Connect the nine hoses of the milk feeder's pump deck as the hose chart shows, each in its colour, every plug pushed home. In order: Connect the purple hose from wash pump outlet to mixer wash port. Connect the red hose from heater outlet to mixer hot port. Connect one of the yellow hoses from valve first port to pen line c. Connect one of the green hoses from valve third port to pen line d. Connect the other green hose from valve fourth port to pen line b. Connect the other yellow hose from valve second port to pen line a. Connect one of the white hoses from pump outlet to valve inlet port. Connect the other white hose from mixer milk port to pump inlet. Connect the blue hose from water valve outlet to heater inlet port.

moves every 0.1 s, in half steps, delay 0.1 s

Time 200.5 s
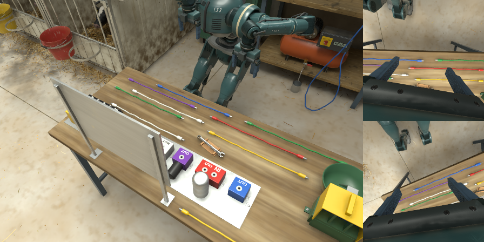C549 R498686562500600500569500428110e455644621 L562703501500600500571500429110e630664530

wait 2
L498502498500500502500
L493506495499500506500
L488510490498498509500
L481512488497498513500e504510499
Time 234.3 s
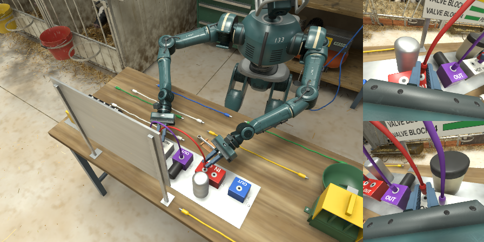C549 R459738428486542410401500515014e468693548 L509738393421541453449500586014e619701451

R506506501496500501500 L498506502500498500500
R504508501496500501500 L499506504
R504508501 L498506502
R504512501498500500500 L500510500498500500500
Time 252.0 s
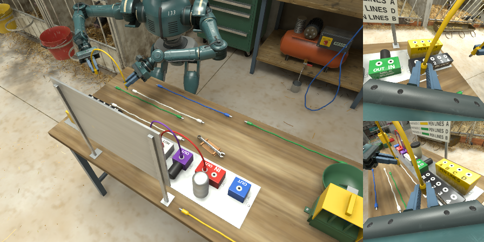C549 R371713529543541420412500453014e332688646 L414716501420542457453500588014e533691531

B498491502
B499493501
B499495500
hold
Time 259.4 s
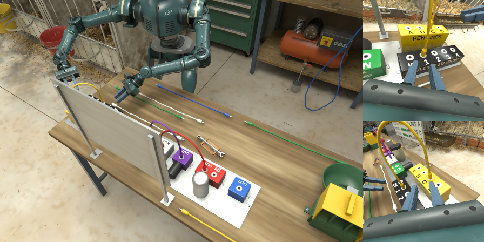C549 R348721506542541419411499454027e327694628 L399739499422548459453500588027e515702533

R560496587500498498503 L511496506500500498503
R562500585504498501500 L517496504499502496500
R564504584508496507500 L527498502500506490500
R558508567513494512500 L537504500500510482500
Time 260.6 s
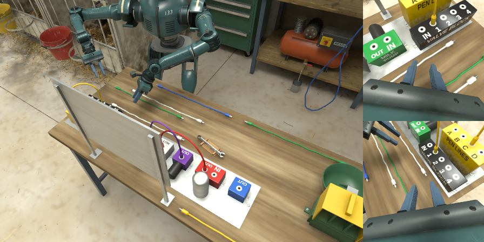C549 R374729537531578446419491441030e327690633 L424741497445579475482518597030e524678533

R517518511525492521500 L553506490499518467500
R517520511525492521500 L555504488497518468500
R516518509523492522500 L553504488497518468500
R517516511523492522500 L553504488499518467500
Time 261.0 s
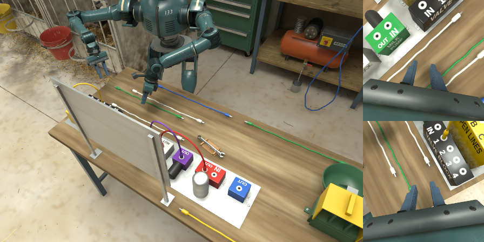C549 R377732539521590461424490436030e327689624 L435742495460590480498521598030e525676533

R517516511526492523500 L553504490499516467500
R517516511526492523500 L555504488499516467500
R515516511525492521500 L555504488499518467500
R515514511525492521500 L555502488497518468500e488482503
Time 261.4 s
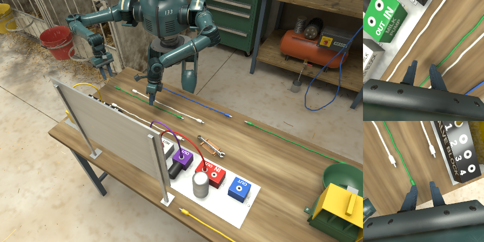C549 R381736542505598482431490429030e332689608 L448743493484597484518519597030e523673533

R515514511526492523500 L555502488497518468500e486480503
R517512511523492522500 L554502486499516467500
R517514511523492522500 L554500486499516467500
R515514511525492521500e535490443 L554500486497518468500e494494501
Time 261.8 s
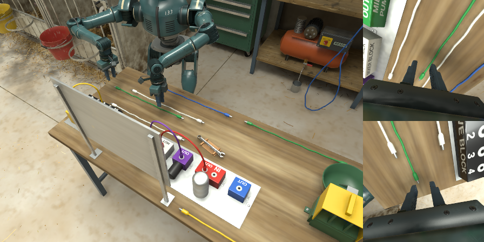C549 R384739544489599500437493423030e338688595 L460743490506598483534514593030e520669534

R515512511525492521500e537482445 L554500486497518468500e492492502
R514510509523494522500e538478449 L552500486499516469500e490490502
R514510509521494520500e537476455 L546498488498516472500
R511508506518494515500e533476464 L539500491499512478500
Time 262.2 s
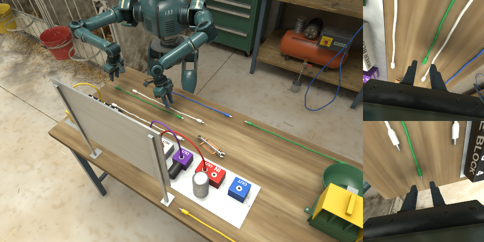C549 R387741546475596515441497419030e344685586 L471743488524595481547506588030e519668534

R507504505513496512500e527480474 L527500494499508484500
R503502503508498507500 L516498497500504490500
hold
hold
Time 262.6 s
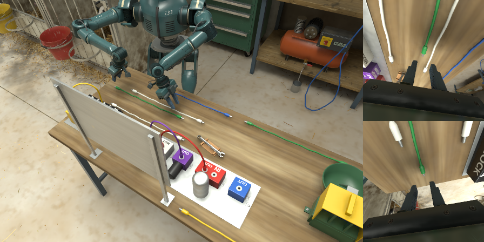C549 R389743547465591524444500417030e350681580 L477743486535591478554500584030e519667534

hold
R498522500e500498500 L503522495498502500500
R492544502e503496497 L507546492
R490558502 L510560492
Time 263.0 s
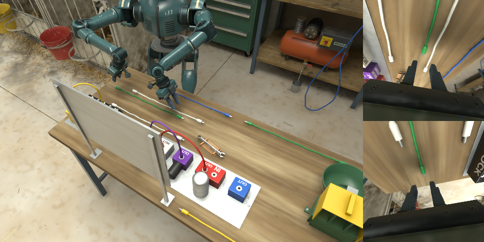C549 R388746548466591524444501417030e351680580 L478746486535591477554500584030e518670534

R491562504498502500500 L510562492500502498500
R493556506 L509556494
R497546503 L503546497498500500500
R500538500 L502538498
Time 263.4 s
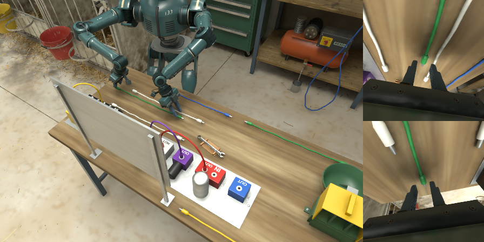C549 R386758548465591524443500418030e350686580 L480759484536591477555500583030e517676532

R500530500 L500532500
R500518500 L500518500
R500506500
hold
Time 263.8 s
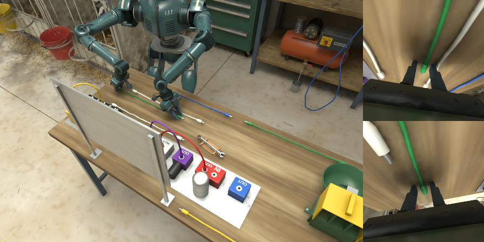C549 R386763548465591523443500418030e351688579 L480763484536590476555501584030e516679532

hold
R500502500500500500470 L500508500502500500470
hold
hold
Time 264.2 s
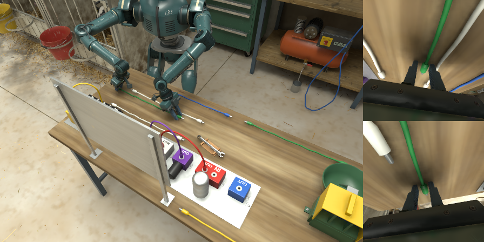C549 R387763549466591524443500418016e351688579 L479763484536590476555501584018e516679532

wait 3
L503508503
hold
hold
R500488498495500495500 L501494504502500510500
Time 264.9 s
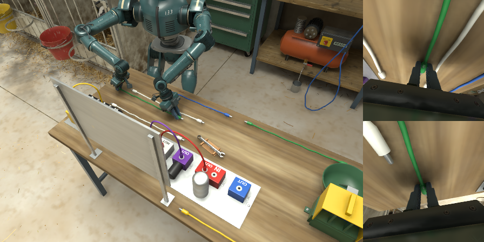C549 R387763548465591524443500418014e351688579 L479763484535590476555501584014e516679532

R499472496488500490500 L499480506502500518500
R500454498483500487500 L495458503502500526500
R498446498480502484500 L491446504503498532500
R493442497477502480500 L485442505503496534500
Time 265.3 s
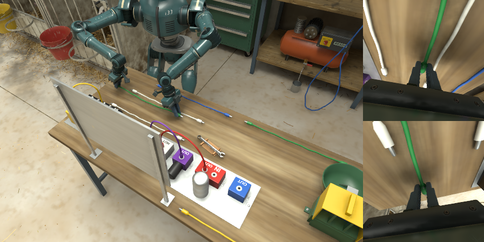C549 R386756548473595514443496418014e347685584 L479757484521595477554508584014e524676533

R489442498475502481500 L477444507502496536500
R482442500475502481500 L468446511502496536500
R476446501475502481500 L460448515502494536500
R471450500475504481500 L452452517502492536500e531490512
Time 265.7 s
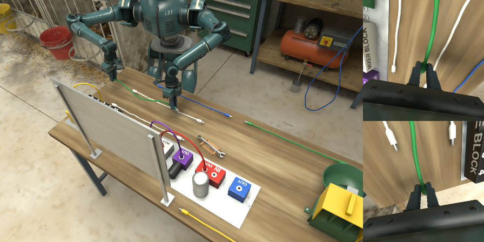C549 R383742548489599494440489421014e335681602 L472744487492597478546523586014e538671537

R469452501477504480500 L449454517501492534500e523490509
R467454501477504478500 L443456521501490534500e518496506
R465458499475504479500 L439460522503490534500e511500504
R463460498475504481500 L435462522503488534500
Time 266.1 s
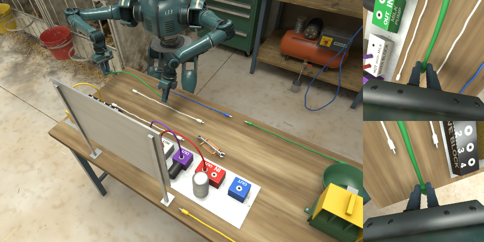C549 R375732548504597476435484425014e328681621 L459734491469592477532532589014e542670538

R463462498477504480500 L433466523503488534500
R463466498479506480500 L432470525503486534500
R465470498479506478500 L428472526505486534500
R467472497479506478500 L424472529507486533500
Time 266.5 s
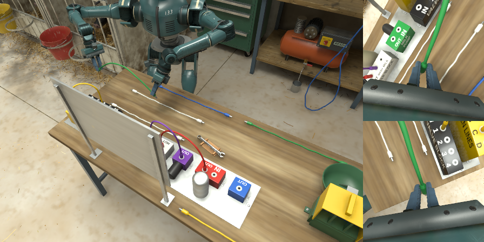C549 R368725547516591461431483430014e327683633 L446727495451584476515536592014e542671538

R466474495479506478500 L424474529505484532500e478494495
R468478495479508478500 L425480531507482531500
R472480494479508478500 L422482529507482531500
R476480491479508478500 L421482530509482531500
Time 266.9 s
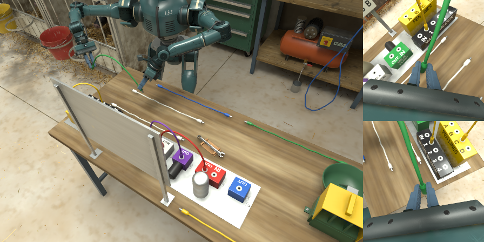C549 R361719546529578444423484438014e328687649 L427722502434569471493532594014e535671536

R477482489479508478500 L423484531509482531500
R481486490481508478500 L423488533511480530500
R485490489481508478500 L423490531512480528500
R491492486480508476500 L423492531512480528500e448558487
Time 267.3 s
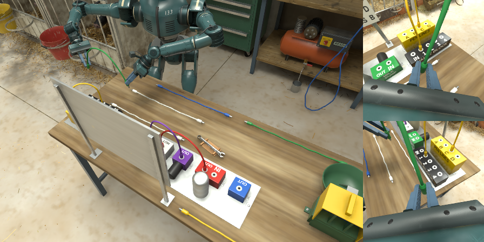C549 R356715544538562432418489445014e329688655 L410719509424556466474521594014e525677533

R494492483480510476500 L425492533513478530500e447562491
R496494474482510475500 L427492530515478530500
R489494461485508477500 L428492526514480526500
R470498439488506484500e488484454 L442496515508486519500
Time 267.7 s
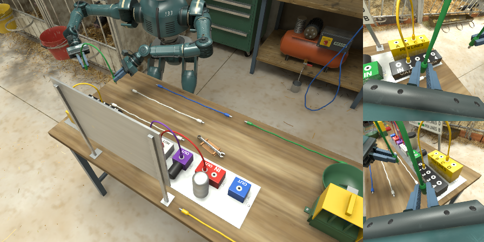C549 R355714538543545422413498451014e329690655 L393717516420543459457504590014e512691532

R452502420492504493500e484482428 L458502503505492511500
R446504413498502498500e487486413 L472502494
R444506412e494490407 L477504491
R446506412e499490404 L477508489
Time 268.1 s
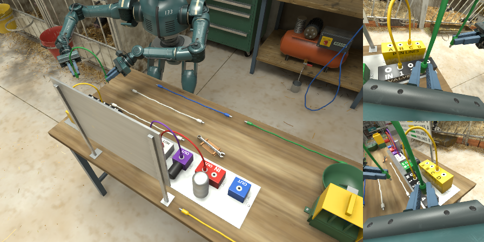C549 R345714522543541420412500453014e327687643 L386718515419540457453500588014e506695533

R452510410e505492401 L472516486
R470524410500500500500 L461538480502500498500
R493536413 L451556474
R508542423 L447564473502500498500
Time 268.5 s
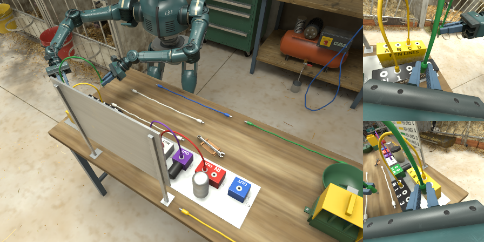C549 R337719500543541420412500453014e329687616 L377726511420541457453500588014e497698535

R516540435 L449562474
R519532449 L454548475
R517528457 L458536476498500502500
R513524466 L465526479
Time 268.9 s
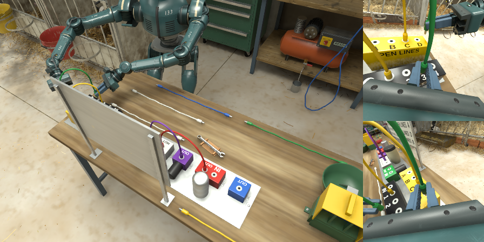C549 R340727487543541419412500453014e334691603 L367737505420542458453500588014e485704540

R512520473 L471518482498500502500
R507510484 L483508489498500502500
hold
hold
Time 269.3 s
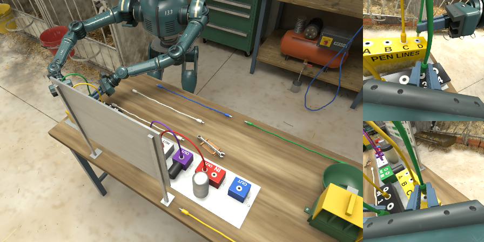C549 R341729484543541419412500453014e336693599 L363739502419540457453500588014e480705543

L500500500
hold
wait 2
R502502502 L498502502
R505506503498500498500 L496506501
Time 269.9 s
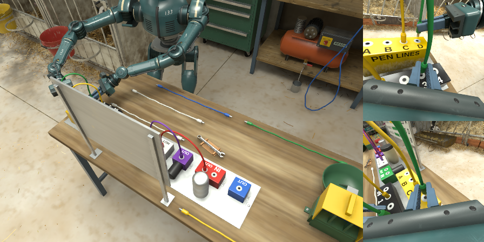C549 R342729484543541419412500453014e336693599 L363740502419540457453500588014e480705543

R505508503 L498506500
R504508501 L498506500
R502510502 L500508500
R502514502 L500510500
